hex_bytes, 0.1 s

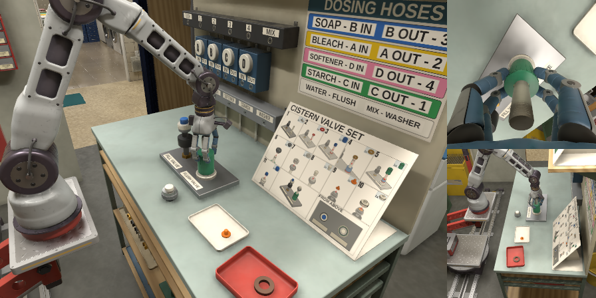R -60 516 882, 0 100 0, -31 0 -95, 40, tips 19 -28 147, 18 28 146, -18 28 146, -18 -28 146. Camera 621, 0 49 87, 100 0 0

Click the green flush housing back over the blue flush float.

7FD8047FD7E77FB99EADC800800800800800800800800800800800800
